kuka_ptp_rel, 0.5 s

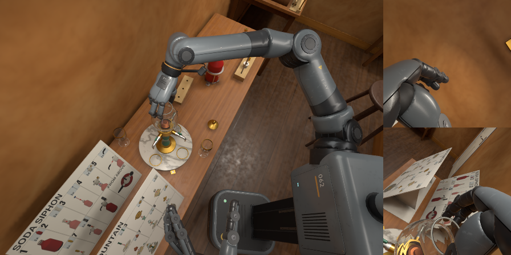R joints -68 141 71 76 147 -63 -53, 605 -290 382, 0 0 -100, 45 89 0, 58, tips 17 9 124, 27 84 125, 6 84 125, -13 40 66. L joints 31 49 7 130 -114 49 -77, 477 53 617, 20 -98 7, -98 -20 -2, 96, tips 17 13 122, 29 -106 123, 6 -107 125, -18 -107 121. Torso joints 728. Base. Camera 537 85 1012, -5 -44 -90, -99 -10 10

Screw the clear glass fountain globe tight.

R: PTP_REL {A1 -0.14, A2 0.54, A3 -0.12, A4 -1.00, A5 0.68, A6 -0.60, A7 -1.07}
R: GRIP(57.7)
L: PTP_REL {A1 0.12, A2 -0.04, A3 -0.21, A4 -0.17, A5 -0.09, A6 -0.06, A7 -0.04}
